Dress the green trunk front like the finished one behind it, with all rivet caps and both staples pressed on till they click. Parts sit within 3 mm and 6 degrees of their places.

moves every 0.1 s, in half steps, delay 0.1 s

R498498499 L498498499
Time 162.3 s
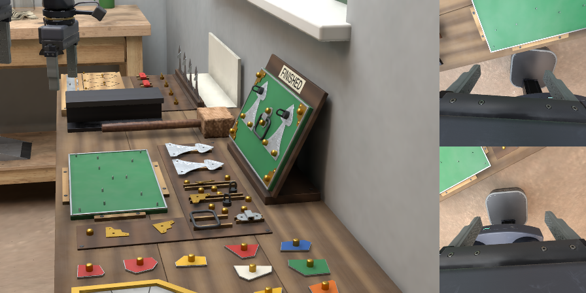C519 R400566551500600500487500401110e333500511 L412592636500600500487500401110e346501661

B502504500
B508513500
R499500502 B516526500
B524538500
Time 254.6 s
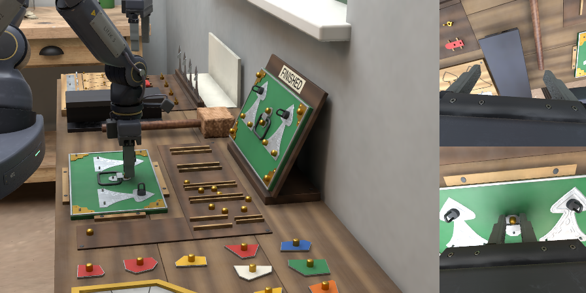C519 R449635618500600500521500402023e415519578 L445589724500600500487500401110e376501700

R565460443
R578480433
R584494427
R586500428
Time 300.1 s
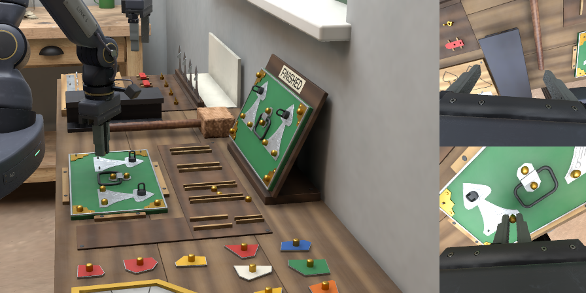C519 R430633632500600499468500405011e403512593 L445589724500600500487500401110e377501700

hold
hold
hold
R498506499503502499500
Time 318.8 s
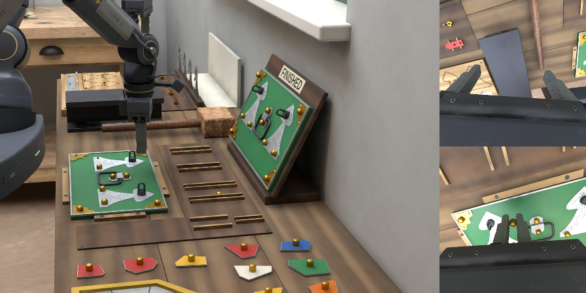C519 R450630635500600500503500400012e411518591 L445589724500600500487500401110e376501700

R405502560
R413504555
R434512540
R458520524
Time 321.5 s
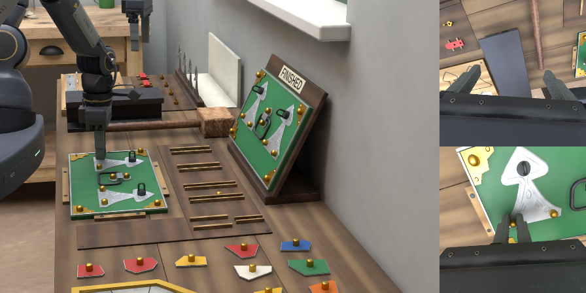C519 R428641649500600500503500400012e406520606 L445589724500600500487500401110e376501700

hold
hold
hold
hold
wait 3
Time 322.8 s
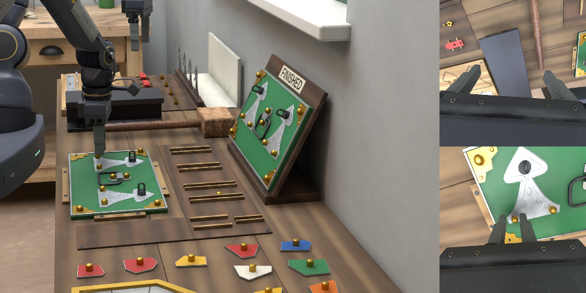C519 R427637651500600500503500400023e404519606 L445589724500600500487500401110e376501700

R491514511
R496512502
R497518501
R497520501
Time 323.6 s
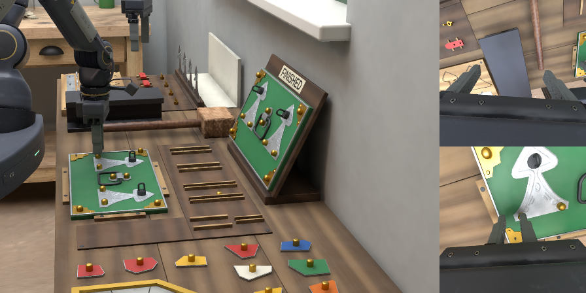C519 R426638653500600499503499400023e404520608 L445589724500600500487500401110e377501700

hold
hold
hold
hold
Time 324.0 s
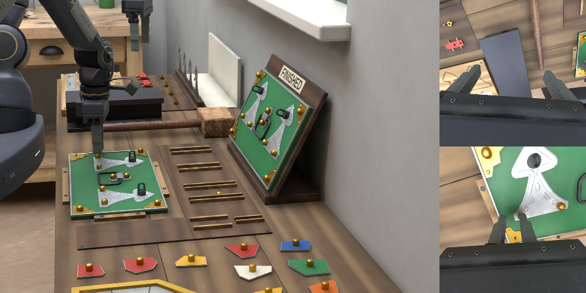C519 R426638653500600499503499400023e404520607 L445589724500600500487500401110e376501700

R498506499
R498514499
R498522499
R498528499
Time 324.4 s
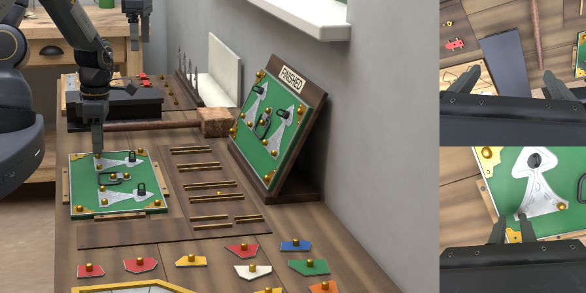C519 R426638653500600500503500400023e404520608 L445589724500600500487500401110e377501700

R497528498
R497528498
hold
R497524498
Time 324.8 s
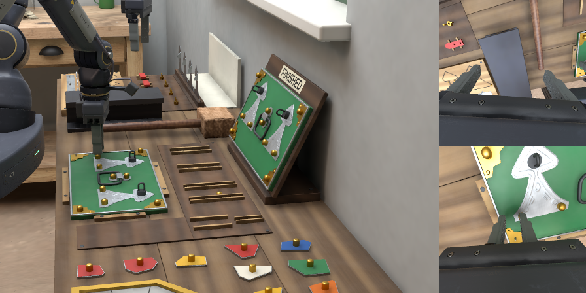C519 R426638653501600499503499400024e404520609 L445589724500600500487500401110e377501700

R497512498
R497498498
R497496498
hold
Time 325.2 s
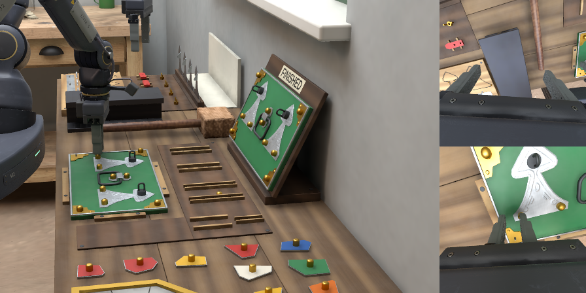C519 R426638653500600499503499400023e404520608 L445589725500600500487500401110e377502700

hold
hold
R505476496501502498500e501490482
R513458489501506498500e500482469
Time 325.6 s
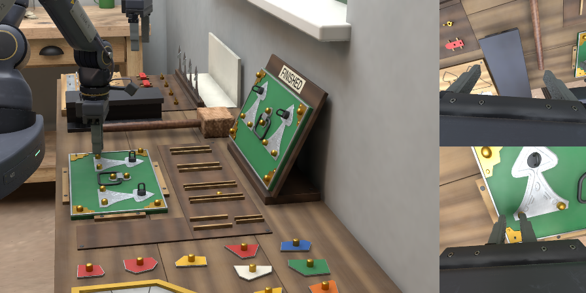C519 R426637653500600500503500400023e404519606 L445589724500600500487500401110e376501700

R540456468500514500500e506482459
R564470448500522500500
R583484436500532500500
R584494434500538500500
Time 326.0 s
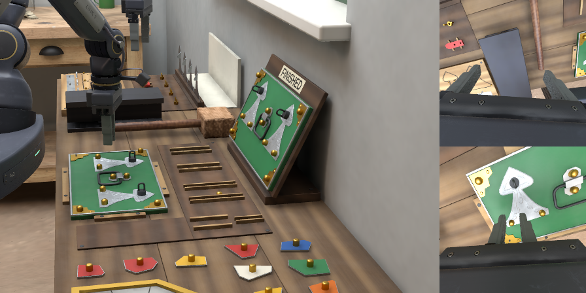C519 R438630644500600500488500401023e406517598 L445589724500600500487500401110e377501700

R584498434500548500500
R580500436500556500500
R577500439500562500500
R575500442500562500500
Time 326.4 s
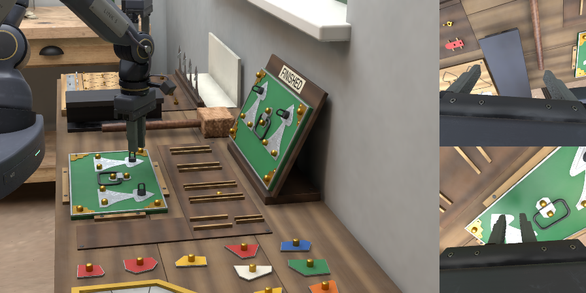C519 R455630631500600500451500413023e412519592 L445589724500600500487500401110e376501700

R571500445499562497500
R574498444499562497500
R575498442500560500500
R579500438500558500500
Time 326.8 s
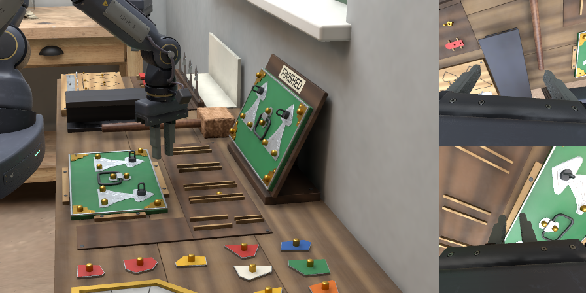C519 R471630619500600500419500442023e416523590 L445589724500600500487500401110e376501700

R584500434500554500500
R584500434501544498500
R585502432501534498500
R579506438498526499500
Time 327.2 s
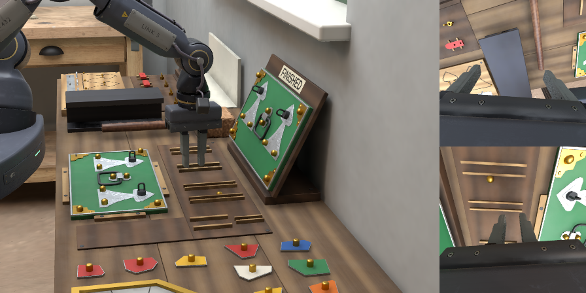C519 R488630606500600500404500471023e424531587 L445589724500600500487500401110e376501700

R559516452498516499500
R536522471501508498500
R514516488501504498500
hold
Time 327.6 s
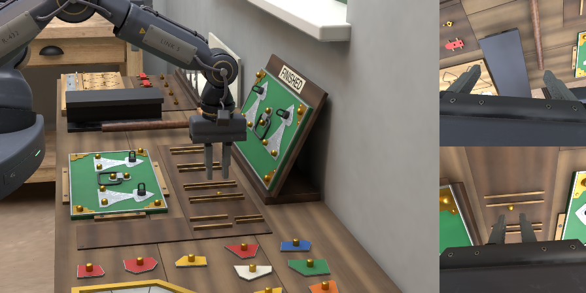C519 R498634599500600500402500480023e430538584 L445589724500600500487500401110e376501700

R497500501
hold
hold
hold
R498516499
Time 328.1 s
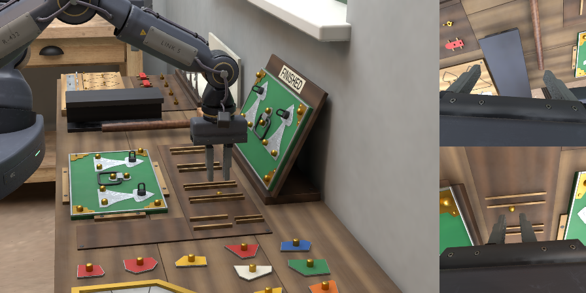C519 R498634599500600500402500480023e430538585 L445589724500600500487500401110e376501700

R501534498500498500500
R499542497
R498536499
R497520498
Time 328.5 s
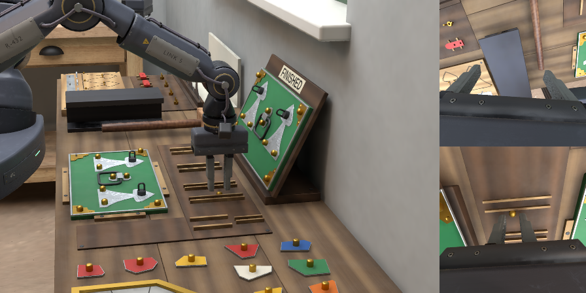C519 R498641599500600500402500479023e432542585 L445589724500600500487500401110e376501700

R497508498
hold
R498498499
R498498499500500500477
hold
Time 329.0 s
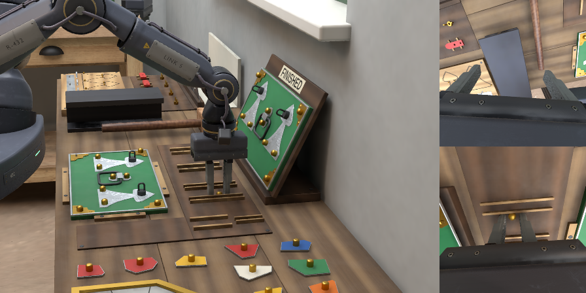C519 R498642599500600500402500479023e432543585 L445589724500600500487500401110e376501700

hold
hold
R498494499
R498476499
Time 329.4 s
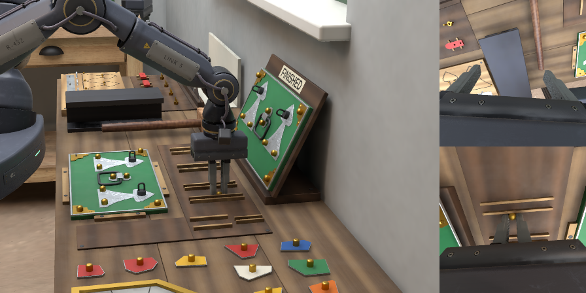C519 R498642599500600499402500479012e432543585 L445589724500600500487500401110e376501700

R495454501
R470442515501496498500
R444444531500490500500
R423462547500486500500
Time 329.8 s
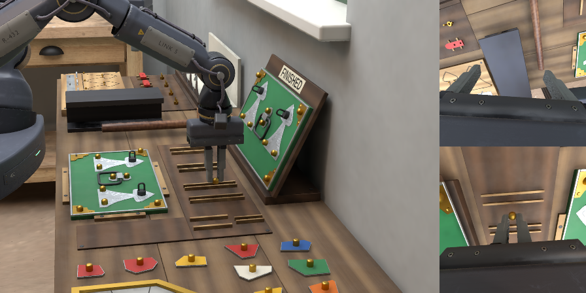C519 R492632602501600500403500476012e426533586 L445589724500600500487500401110e376501700

R411484554500484500500
R405498557502478501500
R404498554501474503500
R403498556499468502500e461466514
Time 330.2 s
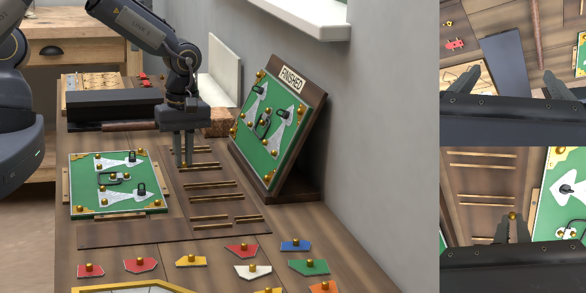C519 R474631614500600500408500462012e417523590 L445589724500600500487500401110e376501700

R403498556500464500500
R405498557500462500500
R405498557500460500500
R402500558500458500500
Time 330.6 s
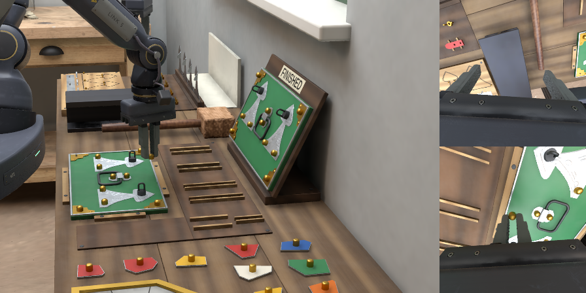C519 R455631626500600500421500439012e409517594 L445589724500600500487500401110e376501700

R406498555500460500500
R403498556502464501500
R406498555502468501500
R406500555500474500500
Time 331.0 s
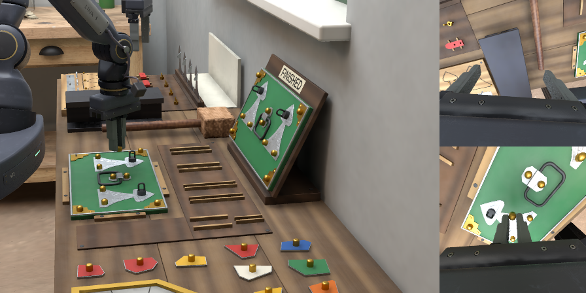C519 R435631638500600500440500420012e401513599 L445589724500600500487500401110e376501700

R405500557500478500500
R406502555500484500500
R412504552500488500500
R432512539499492502500
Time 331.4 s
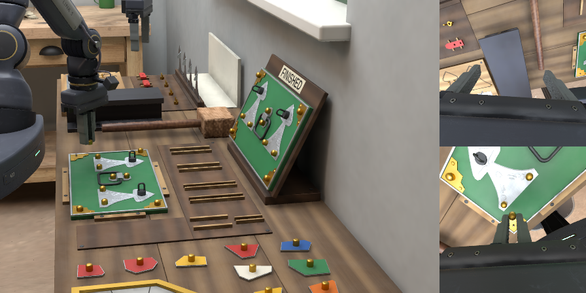C519 R417631650501600500451500413012e392512607 L445589724500600500487500401110e376501700

R458520524
R480516509502498501500
hold
hold
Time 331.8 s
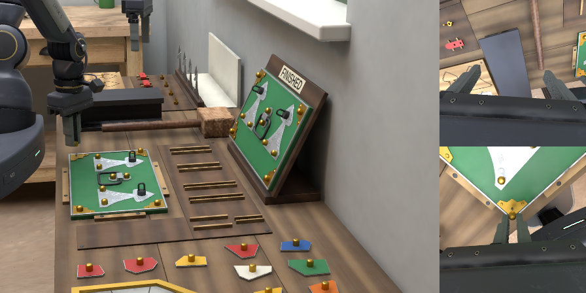C519 R411634654500600500453500412012e390513611 L445589724500600500487500401110e377501700

hold
R499506497
R501514498
R501518498
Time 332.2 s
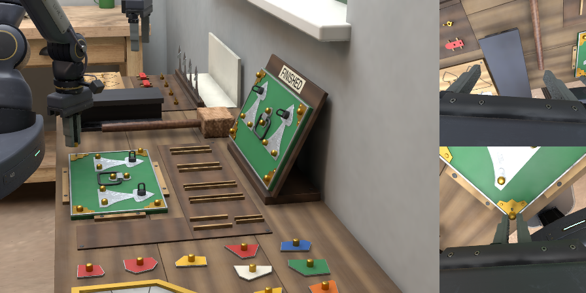C519 R411636653500600500453500412012e391514611 L445589724500600500487500401110e377501700

R500518500
R498518499
R497516498
R498514499
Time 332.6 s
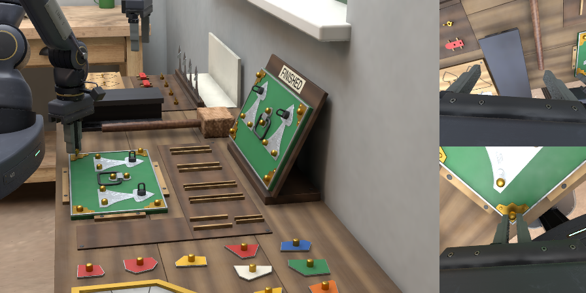C519 R412639653500600500453500412012e392516614 L445589724500600500487500401110e376501700

R498512499
R498512499
R498516499
hold
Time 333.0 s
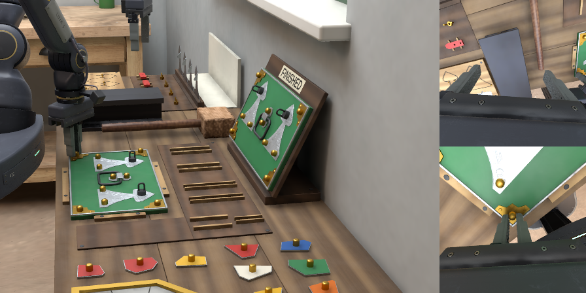C519 R412641653500600500452500412012e392517615 L445589724500600500487500401110e377501700

hold
R498506499
R498500499
hold
hold
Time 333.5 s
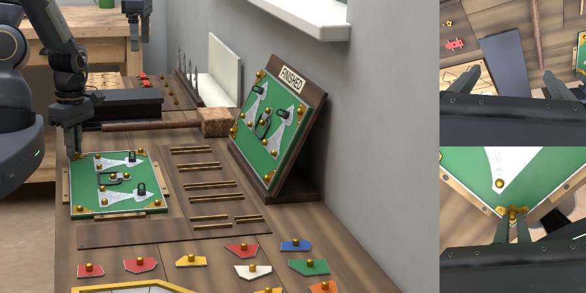C519 R412641653500600500452500412012e392517614 L445589724500600500487500401110e377501700

R498498499
hold
hold
hold
R498498499500500500535
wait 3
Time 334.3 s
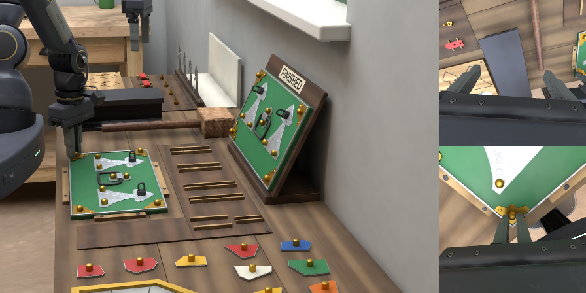C519 R412641653500600500452500412019e392517615 L445589724500600500487500401110e376501700

hold
hold
hold
R498480499
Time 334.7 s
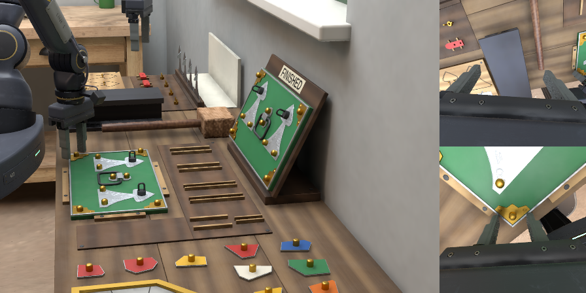C519 R412641654500600500452500412047e392517614 L445589724500600500487500401110e376501700

R499456497500498500500
R504426493500492500500
R512406484500484500500
R529404468500470500500
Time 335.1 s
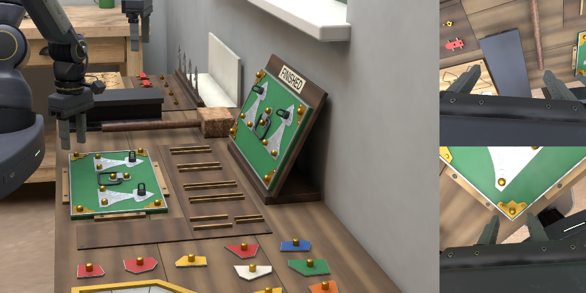C519 R412630653500600500456500410047e389510606 L445589724500600500487500401110e376501700

R543410451500454500500
R552426440500442500500
R556434438500438500500
R559438437500444500500
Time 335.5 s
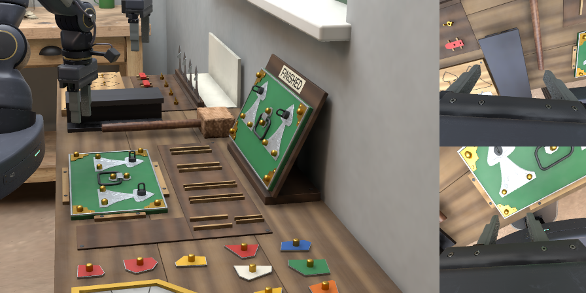C519 R421613643500600500488500401047e392505587 L445589724500600500487500401110e377501700

R560436436500452500500
R548446445498466499500
R536458456498480499500
R520476475
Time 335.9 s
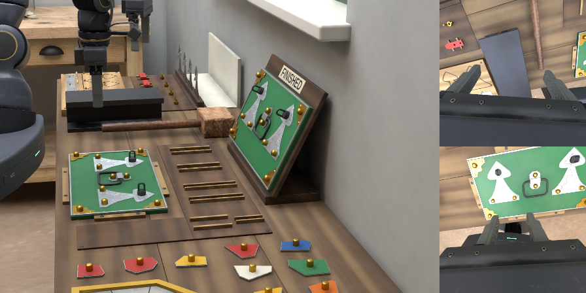C519 R433601631500600500519500402047e392503575 L445589724500600500487500401110e377501700

R506492490500498500500
hold
hold
hold
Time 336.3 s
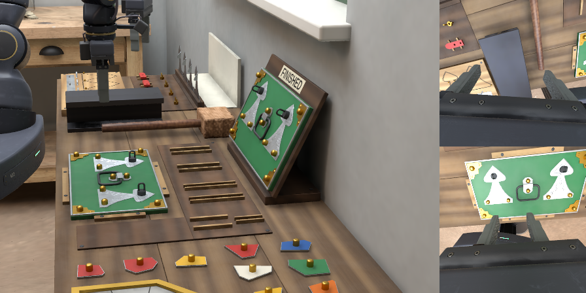C519 R435599629500600500520500402047e392503574 L445589724500600500487500401110e377501700

hold
hold
R498498499
hold
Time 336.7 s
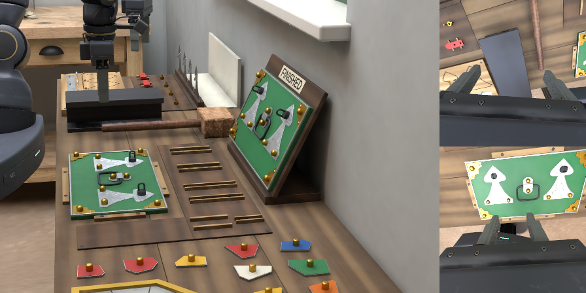C519 R435599629500600500520500402047e392503574 L445589724500600500487500401110e376501700

hold
hold
hold
hold
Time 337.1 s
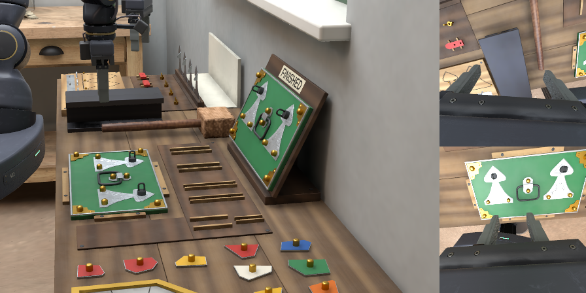C519 R435599629500600500520500402047e392503575 L445589724500600500487500401110e376501700

done
